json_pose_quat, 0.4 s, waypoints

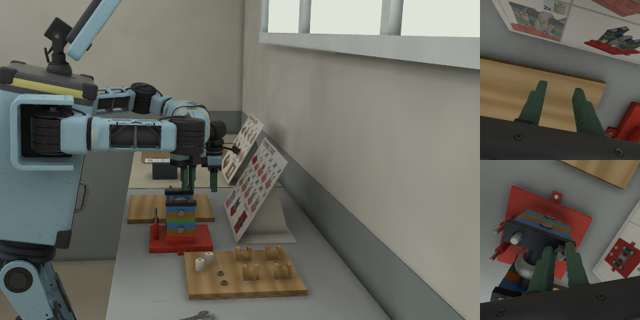R 415 31 162, 0 -1 -100, 89 45 0, 16. L 546 226 100, 1 0 -100, -14 -99 0, 35. Base. Camera 70 -1742 648, 27 94 -22, 96 -27 3
{"right": {"position": [0.415, 0.031, 0.162], "rotation": [0.004, 0.525, 0.851, -0.005], "gripper": 0.016}, "left": {"position": [0.546, 0.226, 0.100], "rotation": [0.000, 0.997, -0.071, 0.004], "gripper": 0.035}, "base": [0.000, 0.000, 0.000]}

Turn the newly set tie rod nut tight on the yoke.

{"right": {"rotation": [0.005, 0.856, 0.517, -0.001], "gripper": 0.007}, "left": {"position": [0.547, 0.225, 0.100]}}
